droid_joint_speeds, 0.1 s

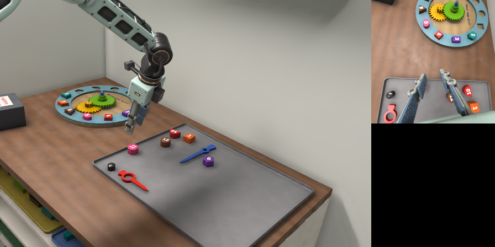R joints 4 52 -13 78 38 57 -137, 634 -27 79, 8 35 -93, 97 18 15, 41. Torso joints 320. Base. Camera -129 -754 639, 72 51 -46, 61 -79 8

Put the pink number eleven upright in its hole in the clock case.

[0.38, 0.19, 0.05, -0.08, 0.16, 0.46, 0.12, 0.70, 0.001, 0.000, 0.000, 0.00]
